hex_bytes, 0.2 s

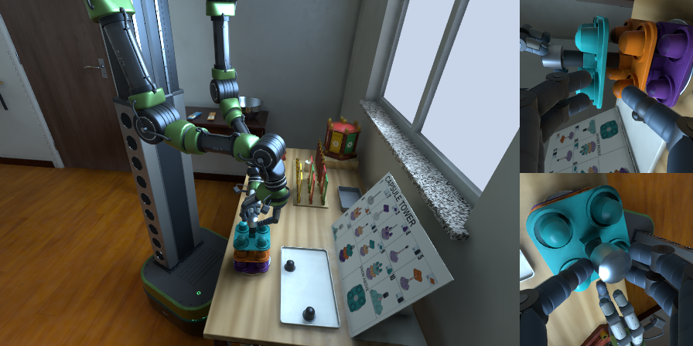R 0 538 604, -41 91 10, -89 -42 20, 29, tips 0 -20 146, 12 28 147, -12 24 147. L -3 605 700, -2 15 -99, 0 99 15, 27, tips 0 23 146, 12 -22 147, -12 -22 146. Base. Camera 722, 1 53 85, 100 -3 0

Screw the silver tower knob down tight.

8048028007FB8A76BEBA98007D880680082C80380082B806800800800800800800C7A800800800800800800800800800800800800
